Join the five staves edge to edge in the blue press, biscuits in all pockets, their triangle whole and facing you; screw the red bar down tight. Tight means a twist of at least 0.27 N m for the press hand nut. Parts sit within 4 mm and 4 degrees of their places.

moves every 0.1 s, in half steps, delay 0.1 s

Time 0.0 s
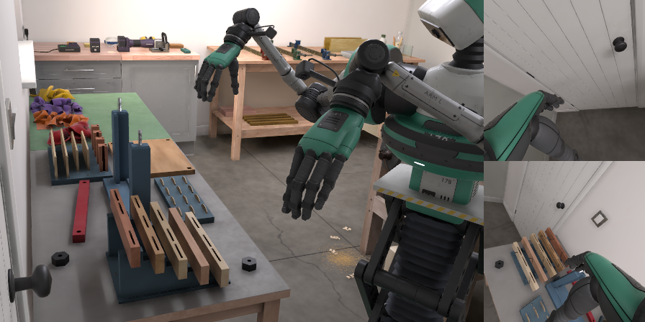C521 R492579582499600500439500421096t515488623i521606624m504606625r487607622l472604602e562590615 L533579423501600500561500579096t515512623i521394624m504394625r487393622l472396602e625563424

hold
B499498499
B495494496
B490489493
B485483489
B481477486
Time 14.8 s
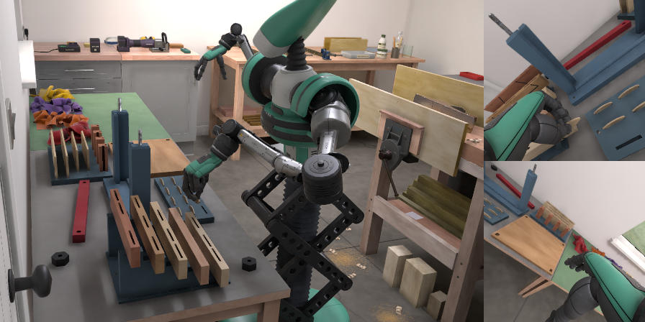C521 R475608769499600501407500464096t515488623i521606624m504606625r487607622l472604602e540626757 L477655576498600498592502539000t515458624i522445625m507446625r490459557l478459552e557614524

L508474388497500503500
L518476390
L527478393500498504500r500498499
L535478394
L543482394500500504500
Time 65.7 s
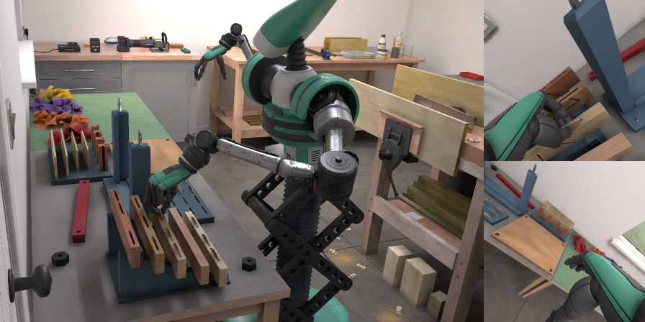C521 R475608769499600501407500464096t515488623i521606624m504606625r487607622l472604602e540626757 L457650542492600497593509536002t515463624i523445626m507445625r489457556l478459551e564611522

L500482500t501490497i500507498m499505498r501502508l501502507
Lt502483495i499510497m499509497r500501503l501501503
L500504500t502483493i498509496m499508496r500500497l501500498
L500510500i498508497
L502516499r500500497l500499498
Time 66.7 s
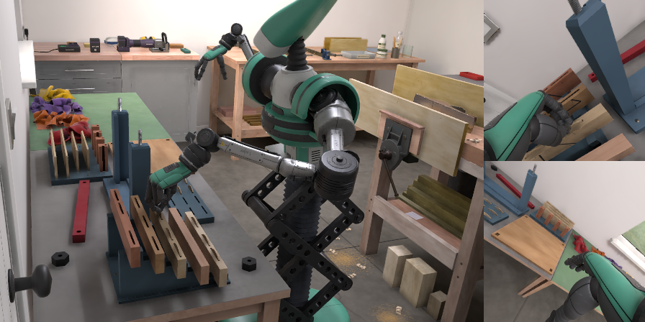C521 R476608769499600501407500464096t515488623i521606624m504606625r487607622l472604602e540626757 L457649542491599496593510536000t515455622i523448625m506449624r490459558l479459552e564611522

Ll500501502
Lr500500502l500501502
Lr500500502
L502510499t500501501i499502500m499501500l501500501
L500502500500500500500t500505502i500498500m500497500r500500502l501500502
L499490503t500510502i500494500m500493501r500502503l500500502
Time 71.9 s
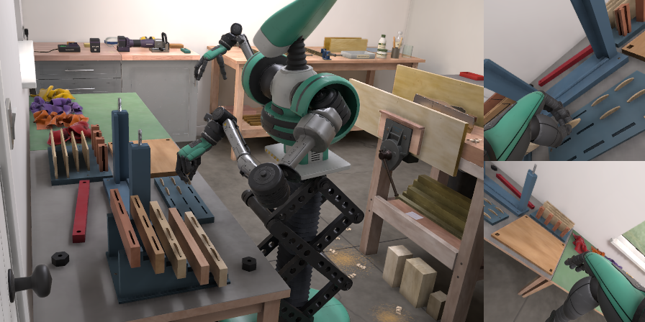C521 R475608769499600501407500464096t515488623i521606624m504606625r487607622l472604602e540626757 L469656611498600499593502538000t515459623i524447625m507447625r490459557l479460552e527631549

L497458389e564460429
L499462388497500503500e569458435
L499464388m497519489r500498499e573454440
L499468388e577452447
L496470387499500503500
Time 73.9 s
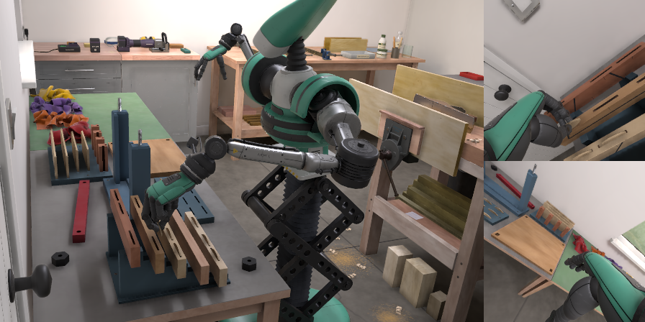C521 R475608769499600501407500464096t515488623i521606624m504606625r487607622l472604602e540626757 L463639498492600497592509537000t515459623i524447625m507447625r490457556l478459551e573601520

L500510485
hold
Li496517492m497519488
hold
L500500500i497519491
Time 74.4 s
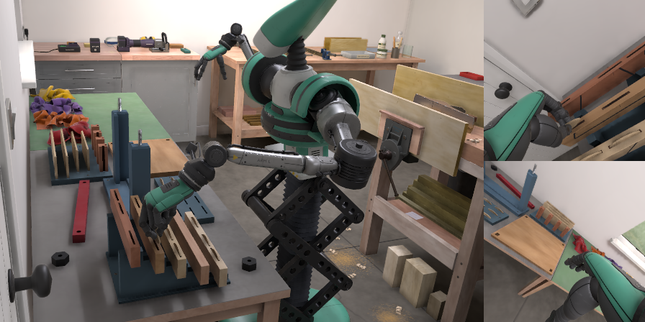C521 R475608769499600501407500464096t515488623i521606624m504606625r487607622l472604602e540626757 L462641495491600497592509537000t515459623i520446625m507448625r490457556l478459551e572602520

L500502500498502501500i500522489m498517489
L499506498496506502500
L499508498497506503500t503467482i496519491
L497510497
L497510499i496517492
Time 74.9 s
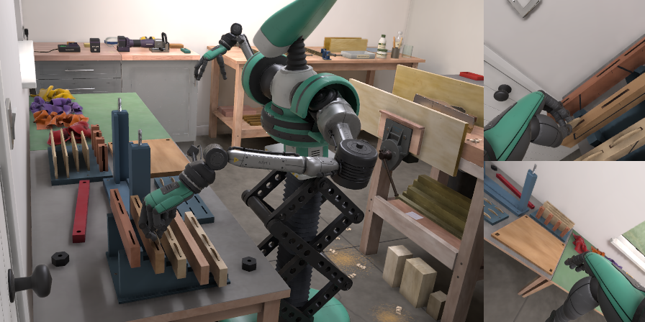C521 R475608769499600501407500464096t515488623i521606624m504606625r487607622l472604602e540626757 L462642495490599496593511535000t516460623i524446625m506448625r490457556l478459551e573602520

L498510501
L500510500
L500510500
L500510500
hold
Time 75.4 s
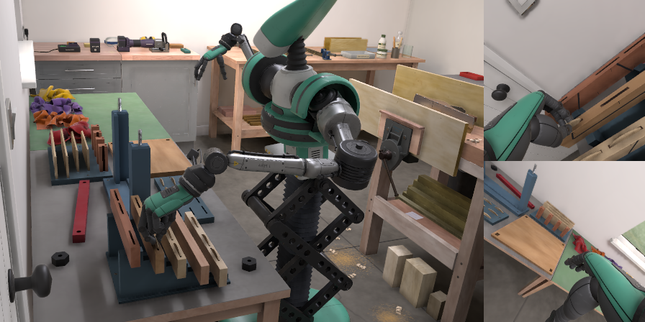C521 R475608769499600501407500464096t515488623i521606624m504606625r487607622l472604602e540626757 L462644495490599496593511534000t516459623i524447625m506447625r490457556l478459551e573602520

hold
hold
Lt502475488i497513494m498514492
L500500500t500491497i499504499m499505498
L500498500t500501500i500499500m499500500
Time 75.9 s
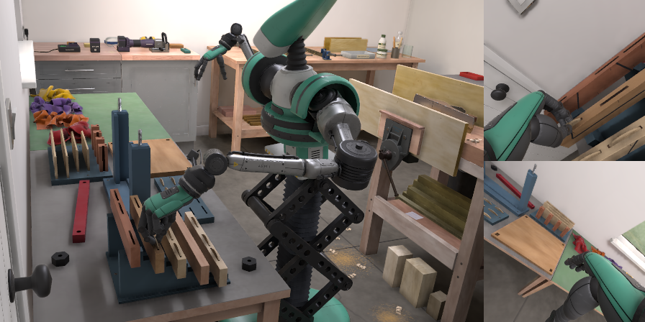C521 R475608769499600501407500464096t515488623i521606624m504606625r487607622l472604602e540626757 L462644495490599496593511534000t516460623i525447625m509447625r490457556l478459551e573602520

L500496500t499501500i499499500m498499500
L500488500t500501499i500498499m499499499
L500480500t499498499i499502499m499503499r500503510l501502508
L500480500t500490497i498506498m499506497r500503508l501502507
Lt501484494i498509497m499509496r500501503l500501503
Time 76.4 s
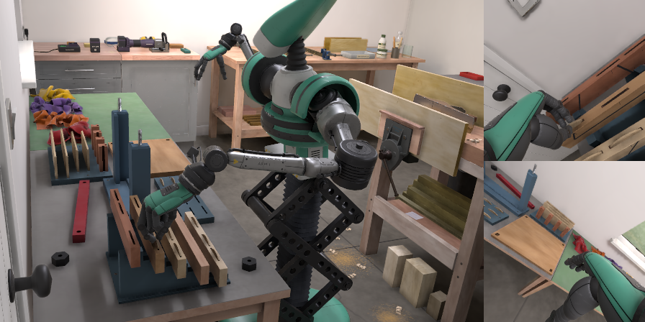C521 R475608769499600501407500464096t515488623i521606624m504606625r487607622l472604602e540626757 L462642495490599496593511535000t515459623i523447624m506448624r490460563l479461557e573602520

L498504501t502484494i498508497m499508496r500500497l500500498
L500512500t500505502i501498501m500499501r500500503l500500502
L500514500t500503502i501501501m501500502
Lt500501502m501497502
hold
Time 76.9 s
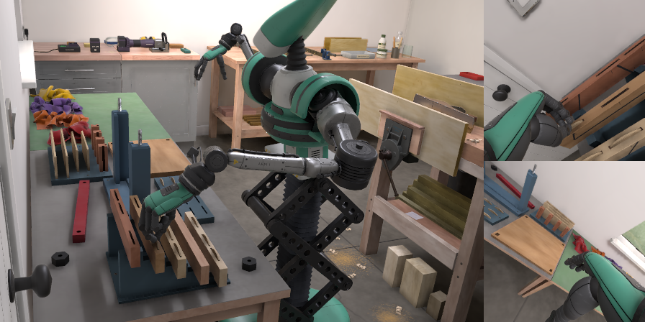C521 R475608769499600501407500464096t515488623i521606624m504606625r487607622l472604602e540626757 L462643495489599496593511535000t516458623i524447625m506449625r490460565l478461559e573602520

L500500500t500502500m500502499
Lt500494497i498506498m499507497r500500498l500500499
Lt501487494i497509496m499510495r500500497l501500497
Lt502483493i497510496m499510495r500500497
Lt501486495i498508497m499508496r500500497l501499497
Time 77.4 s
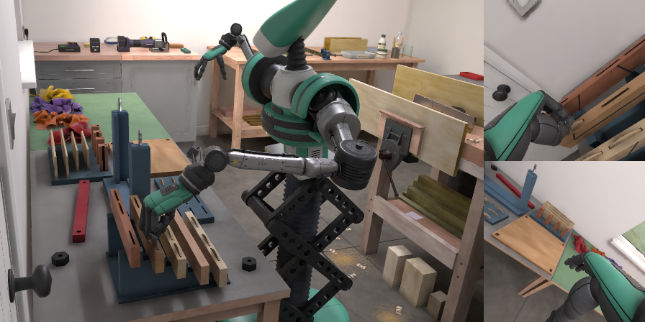C521 R475608769499600501407500464096t515488623i521606624m504606625r487607622l472604602e540626757 L462643495490599496593511535000t516456623i524450625m506450625r490460564l479461557e573602520

Lt501487495i498507497l500500498
L502500499t501495497i499502498m500502498r500500501l501500500
L503496501t500505500i500495500m501493500l500501502
L502482504t500511502i501491501m501489501r500500502l500501503
L502468514i501492501r500500502
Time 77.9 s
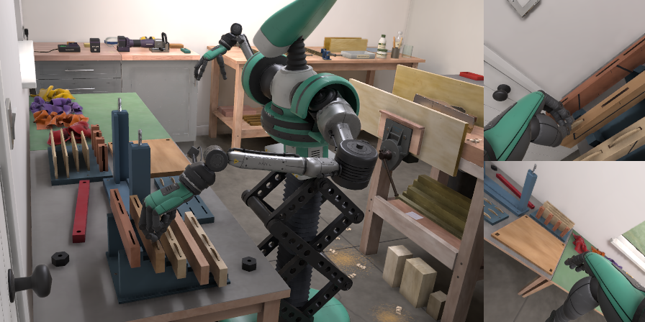C521 R475608769499600501407500464096t515488623i521606624m504606625r487607622l472604602e540626757 L462642495490599496593511534000t516458622i524446625m506447624r490460563l479461557e573602520

L501464541i499495500r500500502l500500502
L502472572i499498500r500500502
L503488598501498497500
L505502610
L504514617503500497500
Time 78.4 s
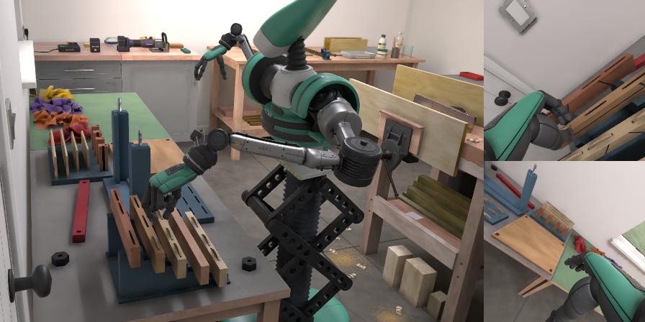C521 R475608769499600501407500464096t515488623i521606624m504606625r487607622l472604602e540626757 L463636510490599496593511535012t515466625i524439626m507440625r490460566l479461559e575600520

L503518616503500497500
L501522616
L500524615
L500528615503500497500
L500530615e453536508
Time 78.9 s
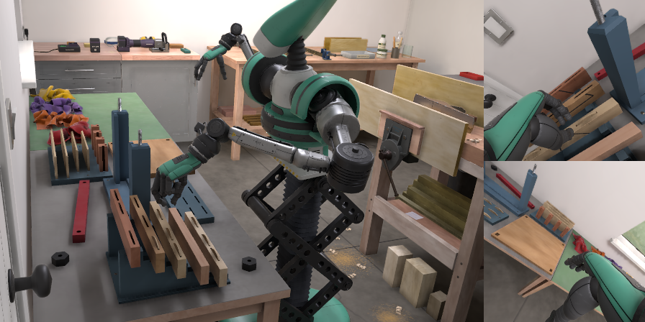C521 R475608769499600501407500464096t515488623i521606624m504606625r487607622l472604602e540626757 L464642542492600497593509536012t516466625i524439626m507440625r490460566l479461559e569606521

L500530615503500497500e447540514
L497530614501500497500e440544519
L497532614
L497534614501498497500
L497534612503498497500
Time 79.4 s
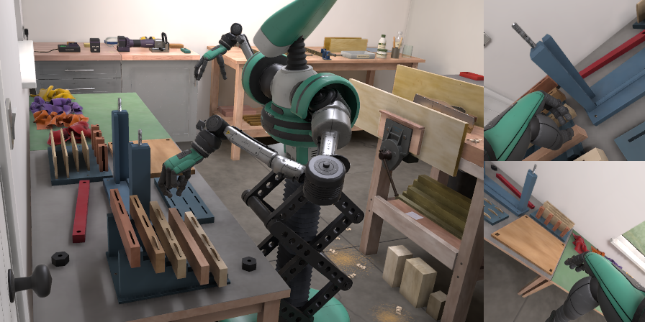C521 R475608769499600501407500464096t515488623i521606624m504606625r487607622l472604602e541626757 L463650571494600498593506537012t516466625i524439626m507440625r490460566l479461559e554618526

L495534613
L494534611501500497500e425546552
L495534613500500496500e424540559
L492536612
L490536612503500497500
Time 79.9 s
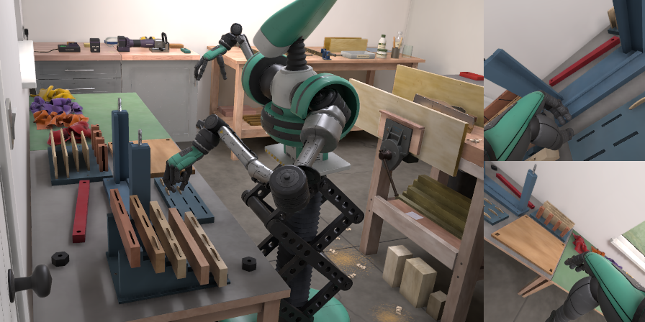C521 R475608769499600501407500464096t515488623i521606624m504606625r487607622l472604602e540626757 L463658596497600499593503538012t516466625i524439626m507440625r490460566l479461559e539627537

L491538610
L491536610501500497500e442528580
L490536608501500497500e447522582
L491536599501498497500e457518579
L494534578501498497500
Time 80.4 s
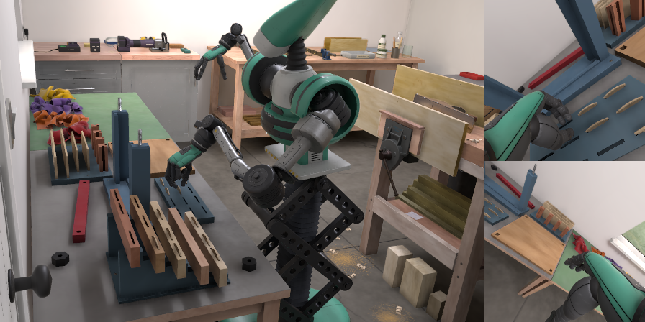C521 R475608769499600501407500464096t515488623i521606624m504606625r487607622l472604602e540626757 L460667623499600500593501538012t516466625i524439626m507440625r490460566l479461559e524636557

L498532552
L498532523502500499500
L499528507
L499516498
hold
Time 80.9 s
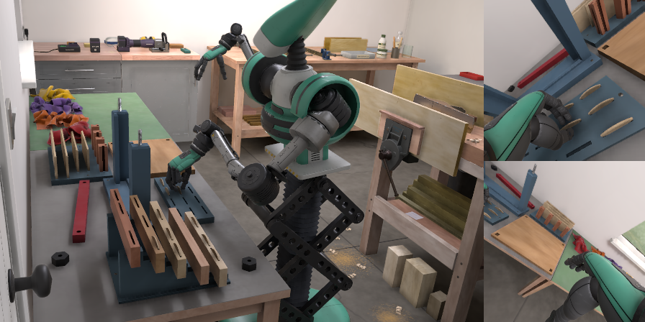C521 R475608769499600501407500464096t515488623i521606624m504606625r487607622l472604602e540626757 L460675633500600500592499539012t516466625i524439626m507440625r490460566l479461559e521639567

hold
hold
L500500500500502500500
L497500499t499496500i500504500m500503500
Lt499494500i500506500m500505500
Lt500494500i500506500m500506500
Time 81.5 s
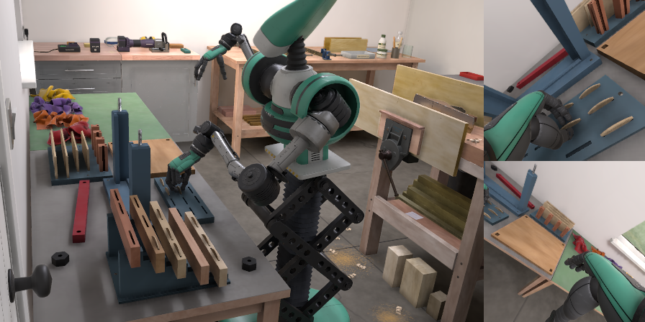C521 R475608769499600501407500464096t515488623i521606624m504606625r487607622l472604602e540626757 L459675632500600501593500538008t515465625i524441626m507441626r490460566l479461559e522639566

Lt500494500i500506500m500506500
L500496500t500497499i500503499m500501499
L500484500t502483493i498507496m499506496r500500499l500500499
L501472497t504470485i496513493m498513492r500500497l501500497
L505464478t506462478i495518491m498518489
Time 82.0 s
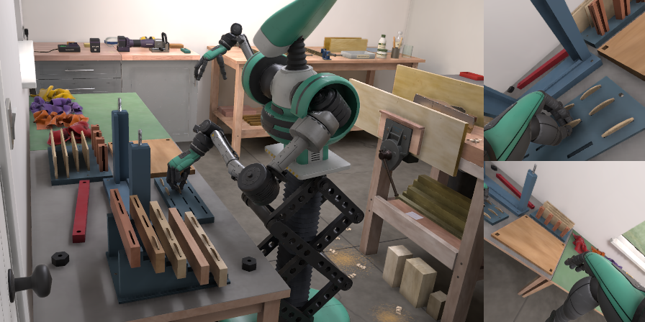C521 R475608769499600501407500464096t515488623i521606624m504606625r487607622l472604602e540626757 L459673632500600501593500538000t515460624i524446625m506445625r490460565l478461559e522639566

L509464454498500501500t506464479r500500497l501499497
L514460425497500503500t506465480r500500497e522482437
L517456408497498503500r500500497l500500498e531476424
L516454396497498503500i493516492r500500497l500500498e542472419
L515454394497498503500e550470422
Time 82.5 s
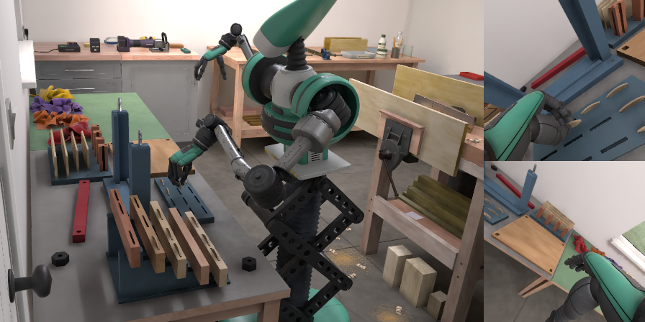C521 R475608769499600501407500464096t515488623i521606624m504606625r487607622l472604602e540626757 L462663617498600499592502539000t515459624i526448625m507445625r490460560l479460555e525635555

L512454393497500503500r500499497l500499498e555466424
L510456392497498503500i498519491l500499498e558464429
L505456392497498503500e560460435
L503458393497500503500r499499499l500499499e564458439
L501458392497500503500e565454446
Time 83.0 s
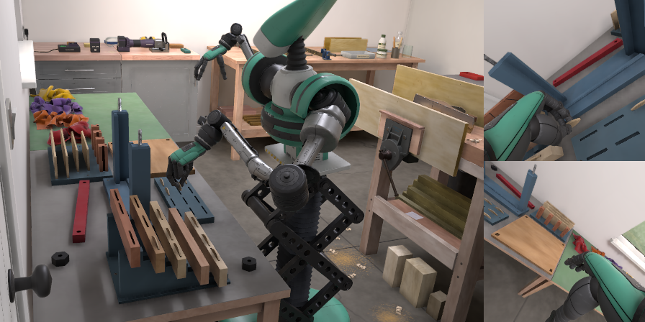C521 R475608769499600501407500464096t515488623i521606624m504606625r487607622l472604602e540626757 L464651587494600497592506539000t515458624i525447625m507446625r490459557l478459552e542625534

L498462391e566454452
L493462391499498503500r500499499e562454458
L489464390499500503500e559454466
L486464390499500503500
L484466389499500503500
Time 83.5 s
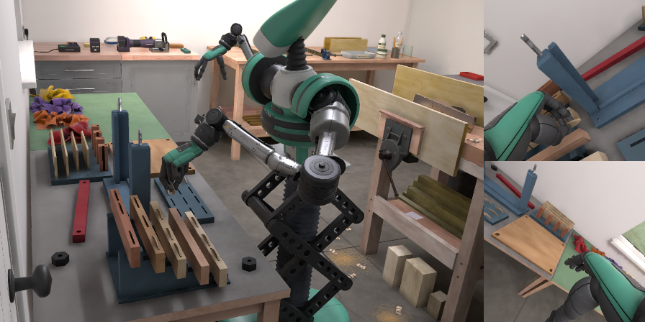C521 R475608769499600501407500464096t515488623i521606624m504606625r487607622l472604602e540626757 L462643563493600496592508539000t515459624i525447625m507446625r490458556l478459551e555615525

L482470389
L477474389499500503500
L475478388
L473486389501500502500
L473498400
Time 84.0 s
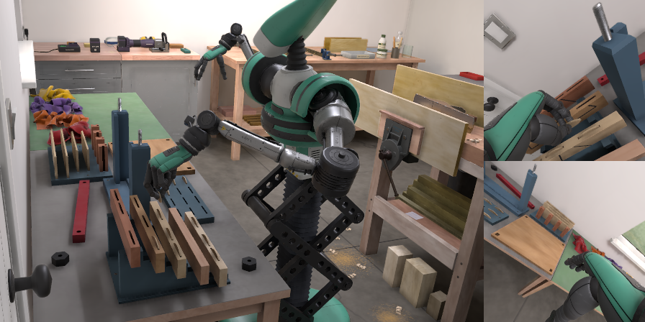C521 R475608769499600501407500464096t515488623i521606624m504606625r487607622l472604602e541626757 L457636535492600496592509539000t515459624i525447625m507446625r490458556l478459551e563608521

L477512418499500503500
L485524449499500503500
L494528477
L498520496
L500508500
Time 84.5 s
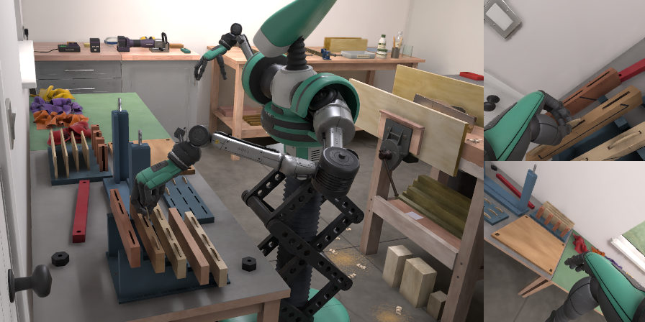C521 R475608769499600501407500464096t515488623i521606624m504606625r487607622l472604602e540626757 L453641520491599496592510539000t515459624i525447625m507446625r490458556l478459551e563608521

hold
hold
L499502498500494500500
L497506497501490497500
L495508498501492497500
L497508497
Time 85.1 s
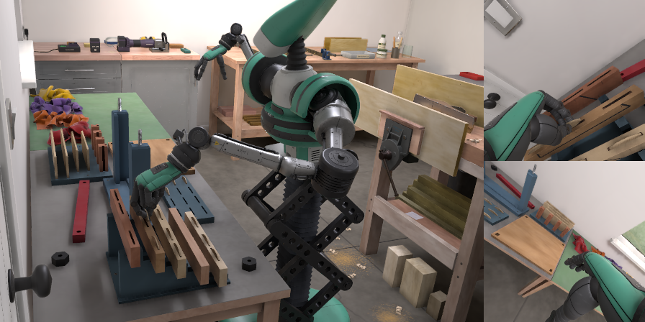C521 R475608769499600501407500464096t515488623i521606624m504606625r487607622l472604602e540626757 L452642520491600496590510542000t515459624i525447625m507446625r490458556l478459551e563609522

L497510499
L500510500
L501510502
L501508502
L500506500
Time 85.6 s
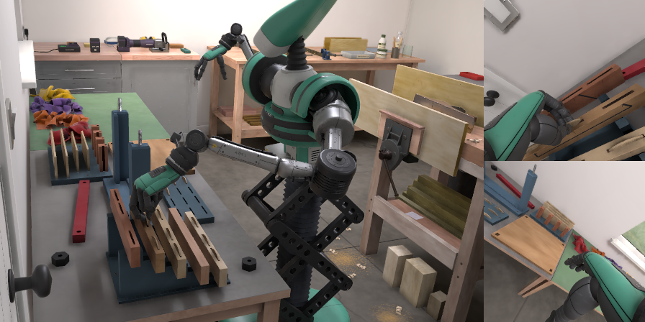C521 R475608769499600501407500464096t515488623i521606624m504606625r487607622l472604602e540626757 L452644520492600496590509543000t515459624i525447625m507446625r490458556l478459551e562610522

hold
hold
Li494519490m498517490r500499500
hold
Lt503481492i497510496m499509496
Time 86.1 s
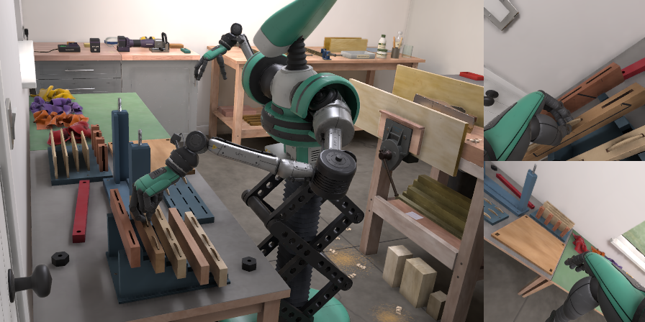C521 R475608769499600501407500464096t515488623i521606624m504606625r487607622l472604602e541626757 L452644520492600496590509543000t515458624i524446625m507446625r490458556l478459551e562610522

L500500500t501500500i501502500m499500500r500501500
Lt501501500i502499500m500499500
L500498500t500501500i501499500m500499500
L498492501t500501499i501498499m500498499
L498482501t500502500i501498500m500498500
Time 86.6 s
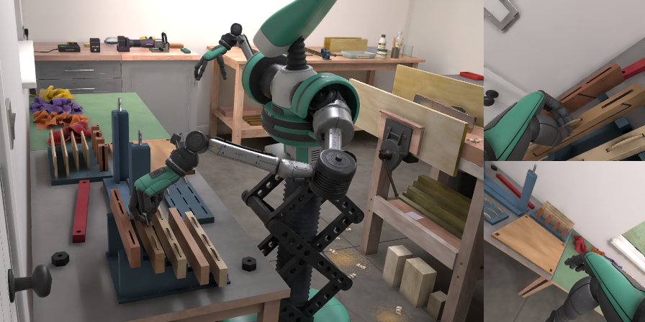C521 R475608769499600501407500464096t515488623i521606624m504606625r487607622l472604602e540626757 L452644520492600496590509543002t515461624i525445625m507444625r490458556l478459551e562610522

L498478501t501493498i498504499m499504499r500502509l501502508
Lt502485496i497508498m499508498r500501506l501502506
L500498500t502480493i497511497m499510496r500499502l500500501
L500508500t500502502i500502501m501501501r500500504l500500503
L500514500t500502501i500501500m501500501r500501504l500501503
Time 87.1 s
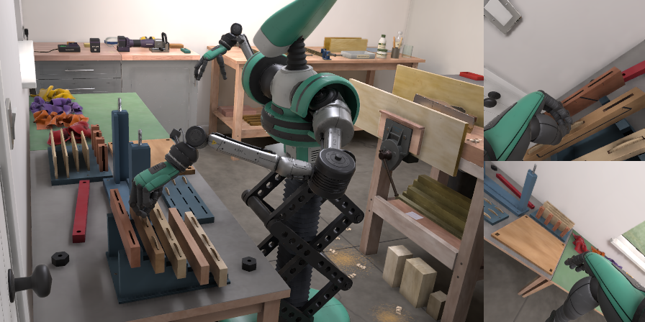C521 R475608769499600501407500464096t515488623i521606624m504606625r487607622l472604602e540626757 L452641520492600496590509543000t515454622i523447625m506448624r490459562l479460556e561609522

L502518499t501493498i499505498m500504499r500500501l500500501
L502518499t502484493i498510496m499509496r500500497l500500497e505496497
Lt502484493m499510495l501500497
L502518499t501488495i498508497m499508496r500500497l501499498
Lt501494498i498505498m500505498r500500497l501499498
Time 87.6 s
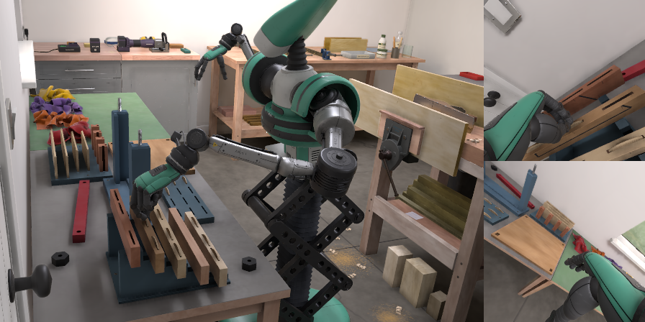C521 R476608769499600501407500464096t515488623i521606624m504606625r487607622l472604602e540626757 L452643520491599496590510543000t515453622i524448625m506447625r490460563l479461556e562609522

Lt500498500i498503499m500503499r500499498
Ll500500499
hold
L499516498r499500501l500500501
L500508500t500502500i499502499m500501499r499500502l500500502
L500496500500500500500t500509501i500497499m500496499r500500503l500501504
